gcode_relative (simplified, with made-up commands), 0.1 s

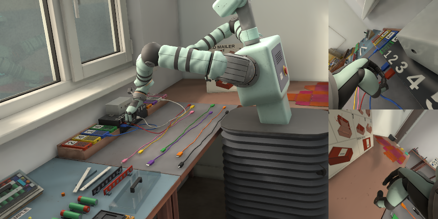R 375 -362 101, 4 -17 -98, -98 -19 -1, 9, tips 15 24 90, 14 55 91, 6 36 62. L 582 200 37, 11 0 -99, -1 -100 0, 0, tips 13 -36 90, 15 -47 93, 5 -38 53. Base. Camera -238 1489 573, 43 -85 -30, -90 -42 -8

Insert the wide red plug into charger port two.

T1 G91 G1 X0.7 Y0.1 Z-0.3
T2 G91 G1 X-2.5 Y0.8 Z-0.5
T2 M100 (thumb) -3.0 12.0 11.0
T2 M100 (index) -4.0 -11.0 12.0
T2 M100 (middle) 0.0 0.0 3.0
M100 (base) 0.4 0.0 0.0
